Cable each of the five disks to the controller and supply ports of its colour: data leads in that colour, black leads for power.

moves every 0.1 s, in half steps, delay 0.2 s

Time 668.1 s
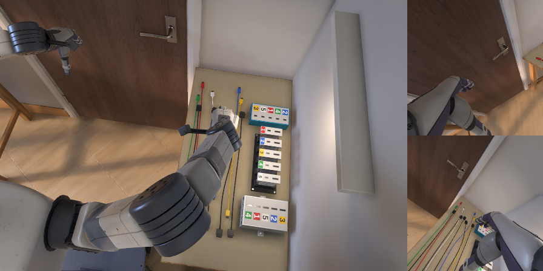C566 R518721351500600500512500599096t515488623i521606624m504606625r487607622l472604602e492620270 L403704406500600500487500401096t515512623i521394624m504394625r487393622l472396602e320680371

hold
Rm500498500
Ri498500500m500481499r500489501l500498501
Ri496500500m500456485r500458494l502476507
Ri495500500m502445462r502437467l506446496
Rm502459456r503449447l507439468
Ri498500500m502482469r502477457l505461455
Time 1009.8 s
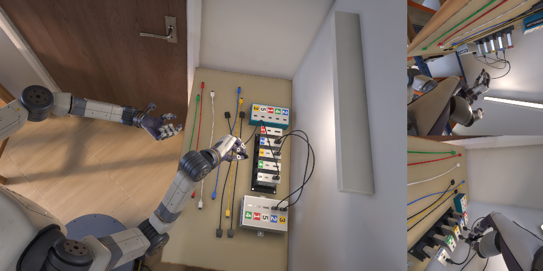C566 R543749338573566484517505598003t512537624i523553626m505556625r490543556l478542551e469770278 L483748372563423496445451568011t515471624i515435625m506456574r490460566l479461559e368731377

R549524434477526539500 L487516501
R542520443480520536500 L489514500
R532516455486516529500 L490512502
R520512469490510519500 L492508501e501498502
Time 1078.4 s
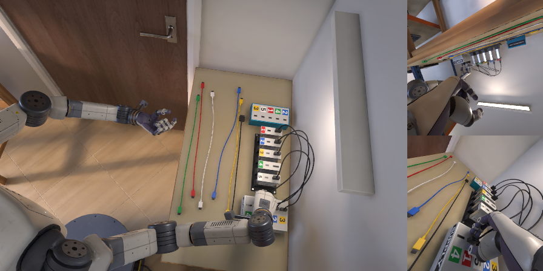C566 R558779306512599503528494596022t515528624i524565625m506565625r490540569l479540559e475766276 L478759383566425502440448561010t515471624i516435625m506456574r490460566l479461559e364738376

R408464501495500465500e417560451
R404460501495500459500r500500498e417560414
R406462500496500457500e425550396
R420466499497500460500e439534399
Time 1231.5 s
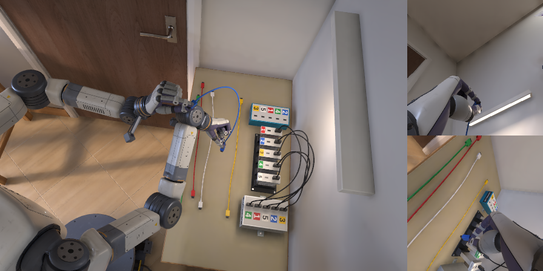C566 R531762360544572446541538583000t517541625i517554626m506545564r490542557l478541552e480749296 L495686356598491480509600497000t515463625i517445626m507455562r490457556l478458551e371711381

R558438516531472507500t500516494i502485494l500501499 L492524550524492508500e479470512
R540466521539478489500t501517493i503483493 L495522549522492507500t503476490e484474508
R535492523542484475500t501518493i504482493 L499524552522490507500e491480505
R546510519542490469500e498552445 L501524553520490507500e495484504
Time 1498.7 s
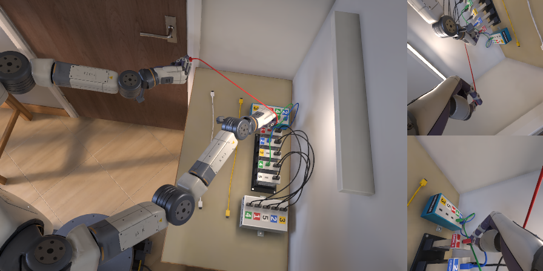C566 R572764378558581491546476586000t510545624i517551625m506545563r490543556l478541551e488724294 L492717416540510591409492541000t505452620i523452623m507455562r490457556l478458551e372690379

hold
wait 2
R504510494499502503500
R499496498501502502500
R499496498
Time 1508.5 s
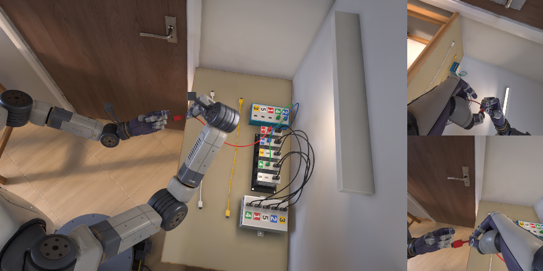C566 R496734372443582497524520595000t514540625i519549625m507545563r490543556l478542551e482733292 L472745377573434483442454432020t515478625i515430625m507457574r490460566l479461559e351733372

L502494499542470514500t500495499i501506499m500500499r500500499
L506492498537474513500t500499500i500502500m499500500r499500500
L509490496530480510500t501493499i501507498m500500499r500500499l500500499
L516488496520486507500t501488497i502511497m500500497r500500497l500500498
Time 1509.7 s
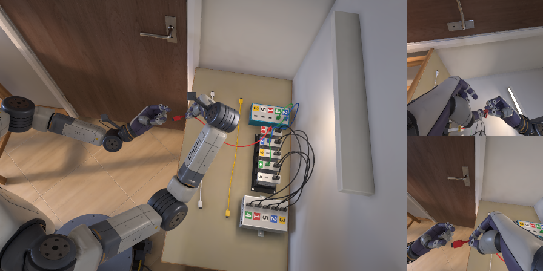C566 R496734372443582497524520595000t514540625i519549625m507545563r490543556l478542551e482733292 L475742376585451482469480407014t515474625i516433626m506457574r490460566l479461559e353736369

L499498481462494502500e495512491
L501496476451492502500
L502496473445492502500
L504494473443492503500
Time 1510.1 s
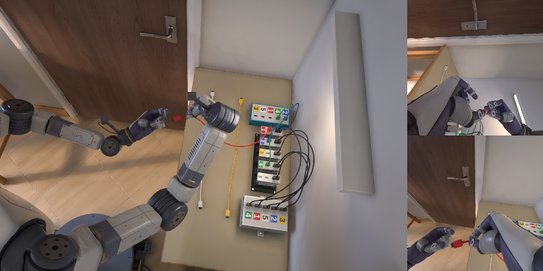C566 R496734372443582497524520595000t514540625i519549625m507545563r490543556l478542551e482733292 L475742373587450499473456414015t515474625i516433626m506457574r490460566l479461559e352739367

L505492474446492504500
L507492478452494504500
L508492482458494501500
L511494489468496502500
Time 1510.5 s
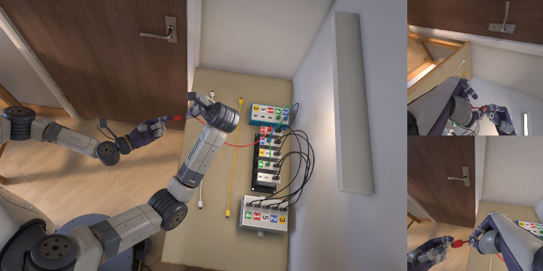C566 R496734372443582497524520595000t514540625i519549625m507545563r490543556l478542551e482733292 L476741368587456521479427435015t515474625i516433626m506457574r490460566l479461559e353742363

L512492493479498502500
L508494499489498500500
hold
hold
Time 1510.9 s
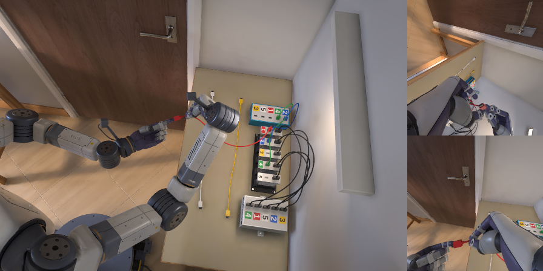C566 R496734372443582497524520595000t514540625i519549625m507545563r490543556l478542551e482733292 L478739367587461530481417448015t515474625i516433626m506457574r490460566l479461559e356742361

hold
hold
L514496503499500503500t500496499i500503499
L528492506t501491498i501508498m500500498r500500499l500500499
L533488507t500497500i500502500m500499500r499500500l501500500
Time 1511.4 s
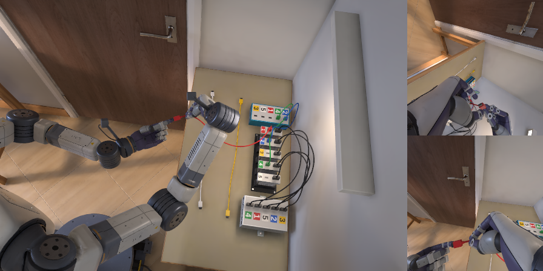C566 R496734372443582497524520595000t514540625i519549625m507545563r490543556l478542551e482733292 L479739367587462530481416448014t515473624i516433625m506457574r490460566l479461559e357741361

L524490508t500493499i500506499m500500498r500500499l500500499
L513492506t501489497i501511497m500500497r500500497l501500497
Lt500501500i499500500m500500501r500500501l500500501
L500500500t500497499i500503499m500500501r500500499l500499500
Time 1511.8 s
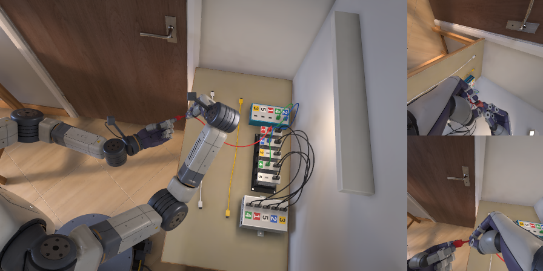C566 R496734372443582497524520595000t514540625i519549625m507545563r490543556l478542551e482733292 L484737369587462530482416448000t516464623i516442624m506457572r490460565l479461558e362739361

Lt500492497i501508497m500500498r500499498l500499498
Lt501488496i502512496r500500497l501500497
Lt501489497m500500497r500500497l501499498
Lm500500497r500500497l501499498
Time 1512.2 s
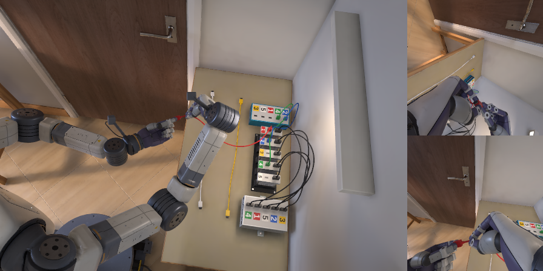C566 R496734372443582497524520595000t514540625i519549625m507545563r490543556l478542551e482733292 L484737369587462530482416449000t515463622i516443623m506456570r490459563l479460556e362739361

Li502510497m500500497l500500498
Lt501489496i502511496m500500497r500500497l500500498
Li502512496m500500497l500500498
Lt502488496m500500497r500499497l500499498
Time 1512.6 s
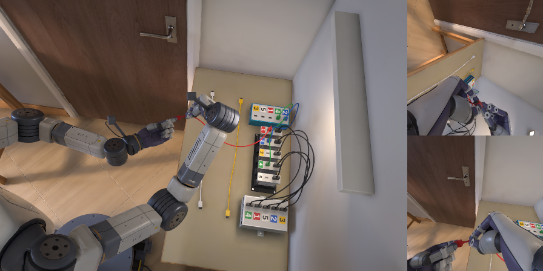C566 R496734372443582497524520595000t514540625i519549625m507545563r490543556l478542551e482733292 L484737369587462530482416449000t515462623i517443624m507456567r490460560l479460554e362739361

hold
Lm500499498l500499499
hold
Li502513495r500499499l500499499
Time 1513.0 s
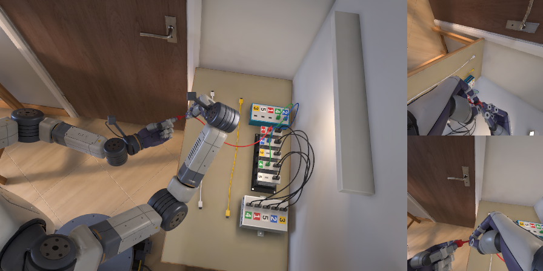C566 R496734372443582497524520595000t514540625i519549625m507545563r490543556l478542551e482733292 L484737369587462530482416449000t516462623i517443624m507456564r490459557l478459552e362739361

Rt502516494i501487494m500500501r500500501l500500501
Rt501505497i499497498m500499505r500499504
Rt501493499i498511501m500498508r500498508l501498505
Rt501489500i498516501m500500506r500499505l501497507
Rt501488500i497517500m500500506
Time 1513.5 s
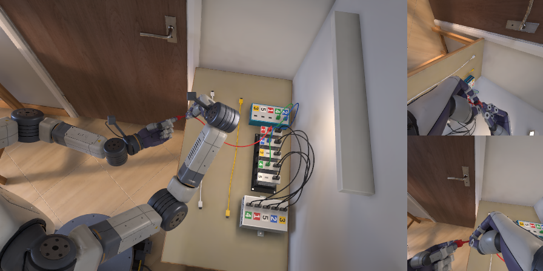C566 R496734372443582497524520595000t514540624i518549625m507544566r490542558l478542552e482733292 L484737369587462530482416449000t516462623i517444624m507455563r490458556l478458551e362739361

Rt501493500i498510500m500500504r500500502l500499504
Rt500498500i499503500
Ri500499500
Rt500496500i500503500r500500502 L501500502504502499500
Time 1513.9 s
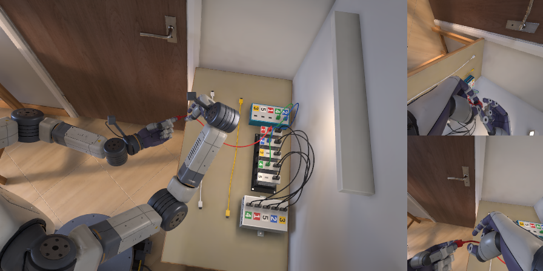C566 R496734372443582497524520595012t515528624i515566625m507543574r490541563l478539559e482733292 L484737369587462530482416449000t516462623i517444624m507455563r490458556l478458551e362739361

R498496501 L500500504511502500500
R498494501 L498500507522504500500
R496492501499502498500r500499501 L499502509530506499500
R496490500499504498500 L499504513538506498500
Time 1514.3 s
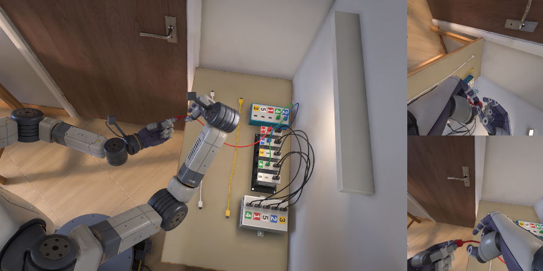C566 R496733372443582497524520595016t515525624i515569625m507543574r490541565l478539559e482733292 L484737369588461528481419445000t516462623i517444624m507455563r490458556l478458551e361739362

R496486500501506497500 L498502516547508499500
R496486500 L498502518553510499500
R496486500499504498500 L498502518553510499500
R496488500499504498500 L498502516549508498500
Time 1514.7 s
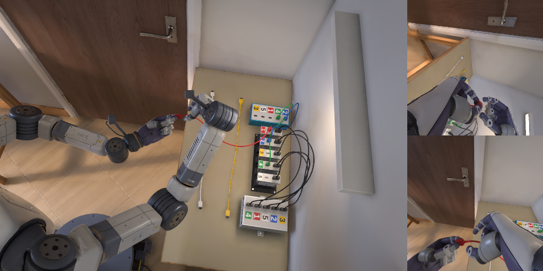C566 R495731372444583499527519594017t515524624i515569625m507543574r490540566l478539559e482733292 L484737371588454511477438425000t516462623i517444624m507455563r490458556l478458551e359737364

R498488501499504498500 L499500513542506499500
R498492501500504500500 L500500511532506498500
R498492501e508496493 L499498509523504499500
Re511496489 L498500505514504499500
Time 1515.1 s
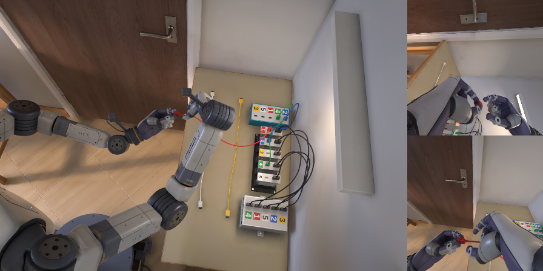C566 R495729373445584500530520593017t515524624i515569625m507543574r490540566l478539559e482733293 L484738373587452491472465411000t516462623i517444624m507455563r490458556l478458551e358735367

L499500503508502499500
R500500500502500499500
R500498500
hold
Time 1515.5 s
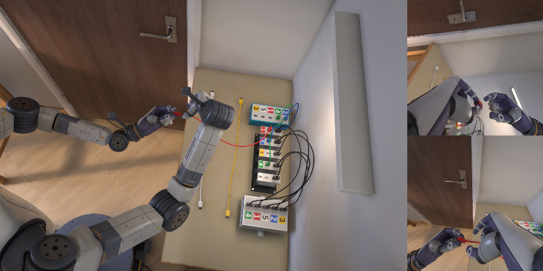C566 R494728373445584501531520593017t515524624i515569625m507543574r490540566l478539559e483732292 L483738374587453484469474409000t516462623i517444624m507455563r490458556l478458551e358734368

hold
hold
R496510500499500503500
R489518500500502504500
R484526502502502506500
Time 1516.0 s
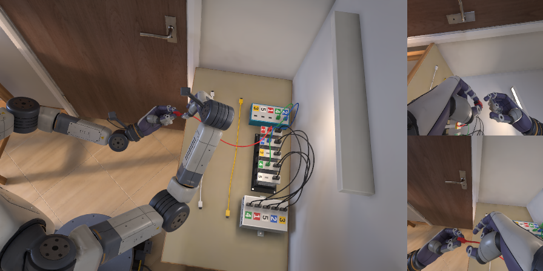C566 R494728373446584501531519593017t515524624i515569625m507543574r490540566l478539559e483733291 L483738374587453484469474409000t516462623i517444624m507455563r490458556l478458551e358734368

R483526500t500505500i500495500
R485522499
R489516500t500505500i500495500
Rt500501500 Lt503487496m500500499r499499500
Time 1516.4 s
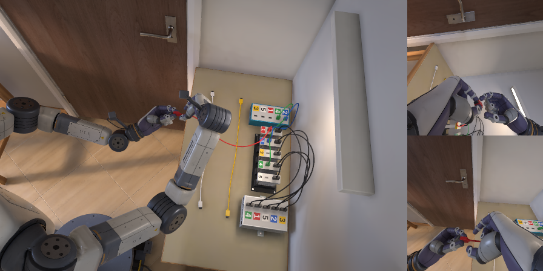C566 R491733373443582502531519593014t515526624i515567626m507543574r490540566l478539559e480737290 L483738374587453484469474409000t516462623i517444624m507455563r490458556l478458551e358734368

R498504501t501506498i501493498m500500499r500500499l501500499
Rt500502499i500496499m499500500l501500500
Rt501506498i501493498m500500498r500501498l500501499
Rt500500501i500499501m500500501r500500501l500500501
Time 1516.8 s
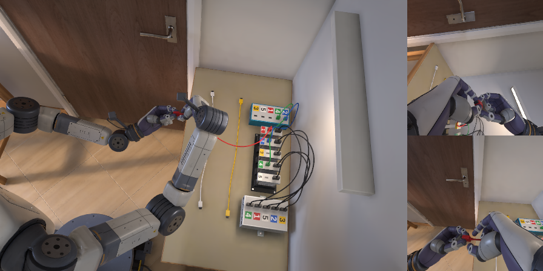C566 R490734373443582502531519593005t515532623i516561625m507543573r490540566l479539559e480737289 L483738374587453484469474409000t516462623i517443624m507455563r490457556l478458551e358734368

hold
Rt499500501i500500501l500500501
Rt499503501i500497501
Ri500496500
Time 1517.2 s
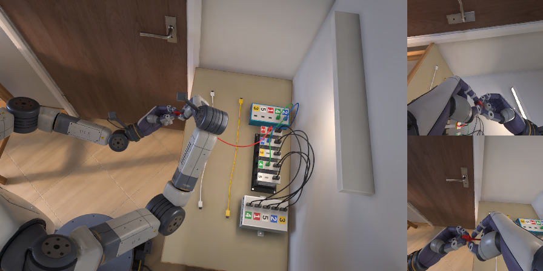C566 R490734373443582502531519593003t516533624i516559625m506543574r490540566l479539560e480737289 L483738374587453484469474409000t517462623i517443624m507455563r490457556l478458551e358734368

Rt500504500i500495500
Rt500505500i501494500
Rt500505500i500497500
Rt500505500i500500499
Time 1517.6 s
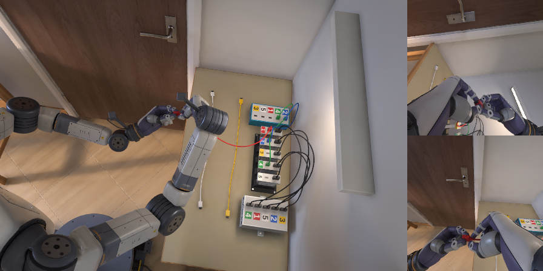C566 R490734373443582502531519593000t515537624i516555626m506543574r490540566l479539560e480737289 L483738374587453484469474409000t517462623i517444624m507455563r490457556l478458551e358734368

Ri500498499
Rt501507497i502490497m500500499r500500499l500500499
Rt501508497i502488497m500500497r500500497l501500497
hold
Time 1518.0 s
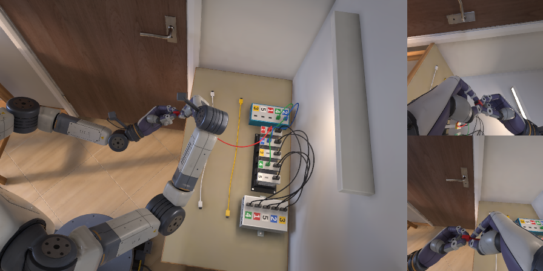C566 R490734373443582502531519593000t515540625i516555626m506543574r490540566l479539560e480737289 L483738374587453484469474409000t517462623i517443624m507455563r490457556l478458551e358734368

Rt501509497i502489496m500500497r500500497l501500497
Rm500500497r500500497l500500497
Rm500500497
Rt500511496i501489496m500500497r500500497l500500498
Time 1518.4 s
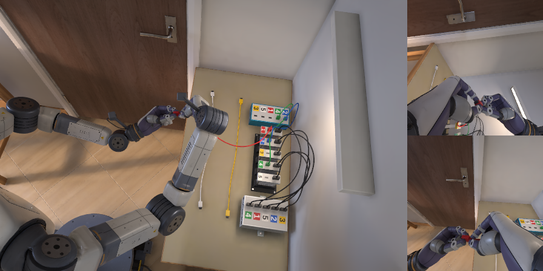C566 R490734373443582502531519593000t516540624i517552626m506543571r491540563l479539556e480737289 L483738374587453484469474409000t517462623i517444624m507455562r490457556l478458551e358734368

Rm500500497r500500497l500501498
Ri502488495m500500497l501501498
Rt501512496m500500497r499501498l500501498
Ri502487495m500500497r499501498
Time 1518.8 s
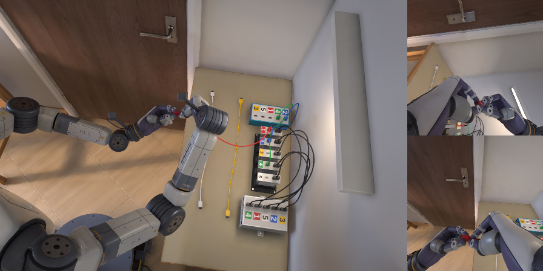C566 R490734373443582502531519593000t515540624i517552626m506543567r491540559l479540553e480737289 L483738374587453484469474409000t517462623i517444624m507455562r490457556l478458551e358734368

Rm500501498l500501499
Rt501512496r500501499l500501499 Lt500490497i501509497
Ri503486495m500501499 Lt500497499i500503499
Rt501513495r500501499 Lt500501500i500499500
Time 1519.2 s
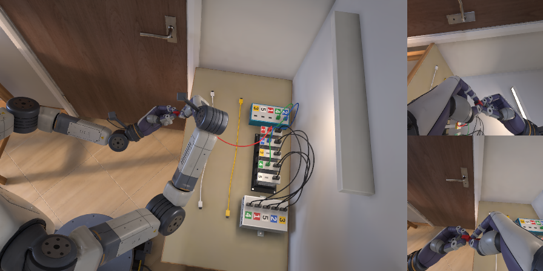C566 R490734373443582502531519593000t515540624i516552626m506544564r490541557l479541552e480737289 L483738374587453484469474409000t517462623i517444624m507455562r490457556l478458551e358734368

Rt501515494i503484493r500501499 Lt500503500i500497500
Rt500518493i501482492 Lt500503500i500496500
Rr500502499
Li500499500
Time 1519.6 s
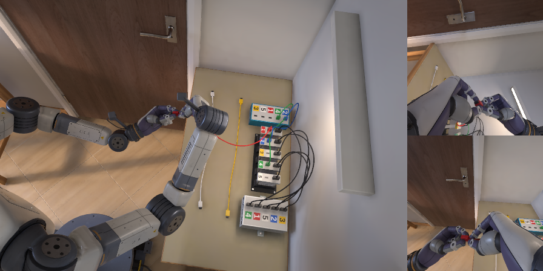C566 R490734373443582502531519593000t516540624i518551626m506545563r490542556l478542551e480737289 L483738374587453484469474409002t517465624i516442624m507455562r490457556l478458551e358734368

hold
Li500501500
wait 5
R519498499499500498500 L496502501
R539496500500498494500 L490506502
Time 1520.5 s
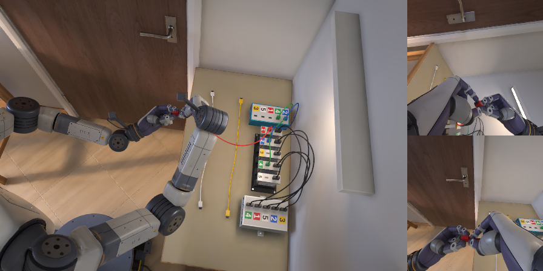C566 R490734373443582502531519593000t516540624i518551626m506545563r490543556l478542551e480737289 L483738374587453484469474409004t516467624i516440624m507455562r490457556l478458551e358734368

R561504508502496484500 L484510502t500502500i500498500m500501504r500501502l501502502
R569516518502496473500 L480512504t499503501i499497501r500502506l500501503
R575528529501496465500 L476512505t499503501i499496501m500501508r500501505l501502506
R577536537504494460500 L474514504t499503501m500500505r500501503l500501504
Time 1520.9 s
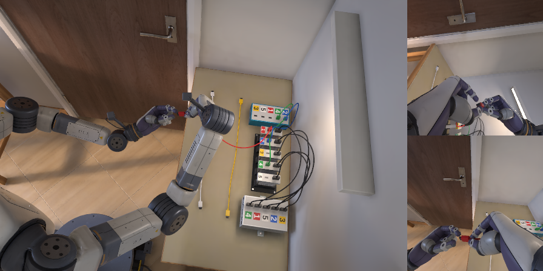C566 R499735374449586502531516594000t516540624i518551626m506545563r490543556l478542551e484733290 L481739374587453484469474409005t516468624i516439624m507456564r490458557l478459552e356735368

R575542539503494458500 L474514504r500500502
R577544537504494455500 L474514504m500500502r500500502l500500502
R576542535504494455500 L474514504m499500502r500500502
R577542532502492456500 L474514504r500500502
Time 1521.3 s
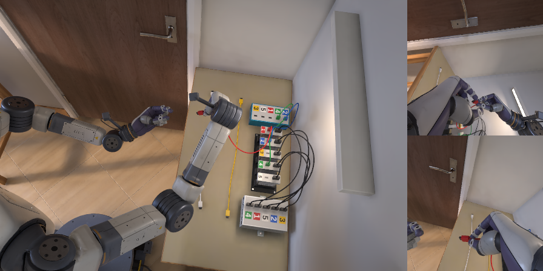C566 R515743381474596501530507595000t516540624i518551626m506545563r490543556l478542551e487728292 L476742375587453484469474409010t515471625i516436625m507456570r490459562l478460557e351736369

R578540530502492456500 L474514504m500500502r500500502l501500501
R578540525502492454500 L474514504m500500502
R581540522502492454500 L474514504m500500502
R581536520500492457500 L474514506r500501501l500501501e481498507
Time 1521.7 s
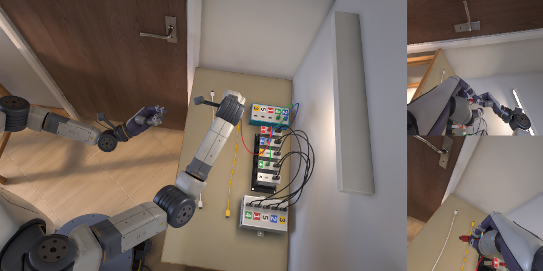C566 R532751387503600501525498597000t516540624i518551626m506545563r490543556l478542551e487724294 L471744376587453484469474409010t515471625i516436625m506457573r490459565l479460558e346737370

R575534516500494461500 L478512504
R565528513501494465500 L480510504
R549522509501496474500 L486508501
R533514507501496480500 L490506502
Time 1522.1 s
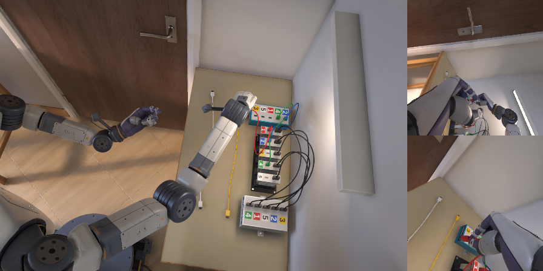C566 R549758390531595501519492598000t516540624i518551626m506545563r490543556l478542551e488721297 L466747377587453484469474409010t515471625i516436625m506457574r490460566l478461559e343737371

R517508504 L494502502
hold
hold
hold
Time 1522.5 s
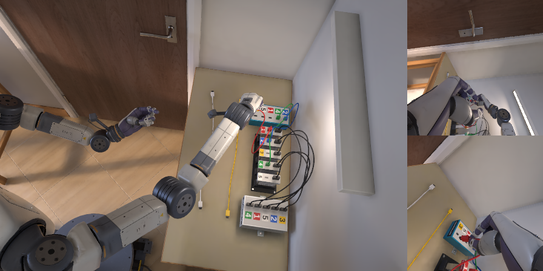C566 R556761391541591502516490598000t516540624i518551626m506545563r490543556l478542551e487719299 L464748378587453484469474409010t515471625i516436625m506457574r490460566l478461560e342737371

hold
hold
hold
hold
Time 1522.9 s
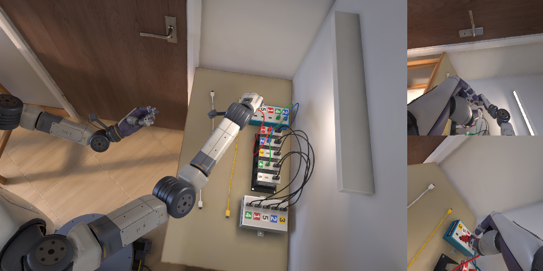C566 R556760391541591503516490598000t516540624i518551626m506545563r490543556l478542551e487720299 L464748378587453484469474409010t515471625i516436625m506457574r490460566l478461560e342737371

R502500495 B501500501
R505500490500502500500 B501499503
R508500486 B500498506
R509500479500504500500 B500498508
R511498472500504500500 L499500498 B501498510
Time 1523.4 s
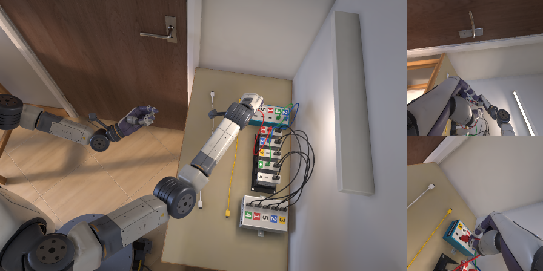C566 R556761391541591503516490598000t516540624i518551626m506545563r490543556l478542551e488721298 L463748379587453485470474408010t515471625i516436625m506457574r490460566l478461560e341737371

R514500469500506500500 B502497512
R517500467500506500500 B502496514
R519502460500506500500 B501495516
R521500455500506500500 B501495517
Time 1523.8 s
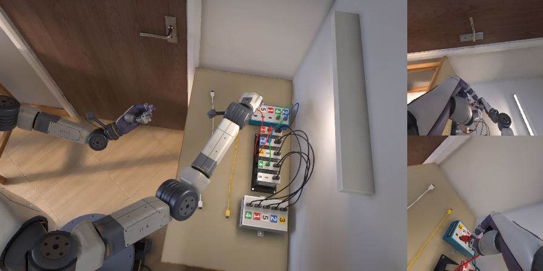C566 R555760392541591503516490598000t516540624i518551626m506545563r490543556l478542551e490723297 L460748382587453488473474407010t515471625i516436625m506457574r490460566l478461560e339737370

R522500451500508500500 B502495518
R524500450500508500500 B502495520
R525502447500508500500 B502494522
R526502445498510501500 B502494522
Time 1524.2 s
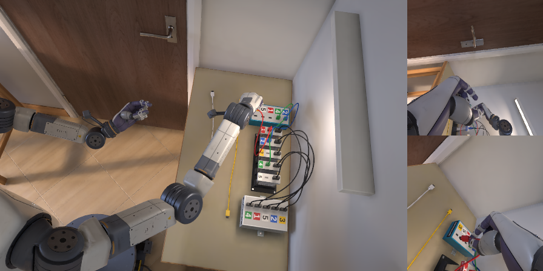C566 R555760392542591503515490598000t516540624i518551626m506545563r490543556l478542551e493727296 L456748386588453493478474406010t515471625i516436625m506457574r490460566l478461560e335737368

R529500442500510500500 B501494523
R528498440500510500500 B501494523
R527498438500510500500 B502493524
R529500442500510500500 B502493524
